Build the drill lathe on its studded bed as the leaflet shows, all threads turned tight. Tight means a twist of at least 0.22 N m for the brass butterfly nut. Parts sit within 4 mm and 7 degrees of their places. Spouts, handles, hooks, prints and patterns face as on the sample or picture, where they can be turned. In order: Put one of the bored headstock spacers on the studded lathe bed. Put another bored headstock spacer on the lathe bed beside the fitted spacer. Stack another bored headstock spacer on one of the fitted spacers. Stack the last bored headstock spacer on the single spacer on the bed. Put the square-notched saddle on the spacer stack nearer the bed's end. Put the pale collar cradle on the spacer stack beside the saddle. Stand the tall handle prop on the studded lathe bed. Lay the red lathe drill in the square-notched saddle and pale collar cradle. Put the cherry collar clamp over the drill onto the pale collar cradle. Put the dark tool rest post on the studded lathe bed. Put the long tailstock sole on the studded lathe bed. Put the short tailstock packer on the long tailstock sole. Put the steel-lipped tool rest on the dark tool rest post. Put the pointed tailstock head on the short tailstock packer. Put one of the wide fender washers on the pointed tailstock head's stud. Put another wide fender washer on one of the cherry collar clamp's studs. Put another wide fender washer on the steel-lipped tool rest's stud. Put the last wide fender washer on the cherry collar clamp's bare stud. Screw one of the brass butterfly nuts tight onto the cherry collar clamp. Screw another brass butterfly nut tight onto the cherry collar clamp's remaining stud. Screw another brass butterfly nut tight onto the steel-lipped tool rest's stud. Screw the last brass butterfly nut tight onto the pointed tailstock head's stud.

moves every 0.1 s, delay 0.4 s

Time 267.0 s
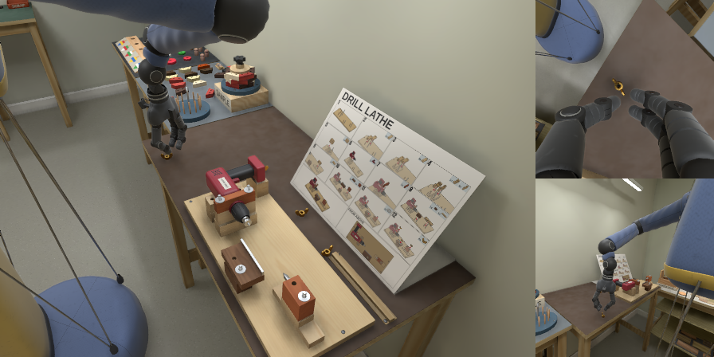C539 R421674510504600507549492587012t500483676i515517677m485517677e484545431

Rm500499500
hold
R499500500t500496502i500502502m500502502
Rt500496502i500502501
Ri500502501m500502501
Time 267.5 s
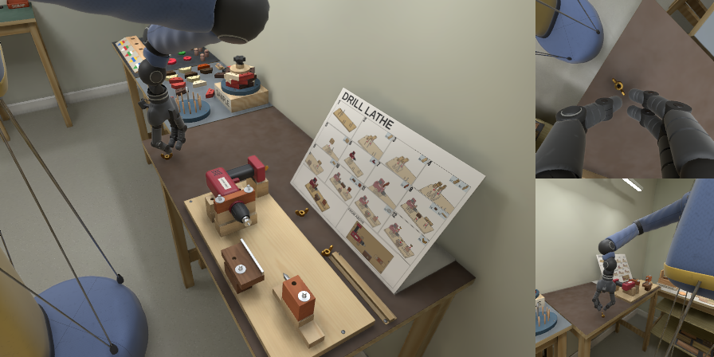C539 R421674510503600507549492587007t500485675i515515677m485515677e484545431

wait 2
R499501500
R499505499500501499500
R499510499
R499513499
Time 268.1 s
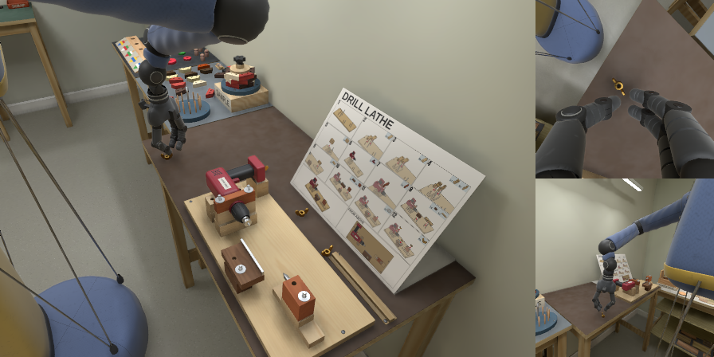C539 R421674510503600507549492587013t500482677i515517678m485517678e484545431

R499513500
R499510500
R498506500
R499503500
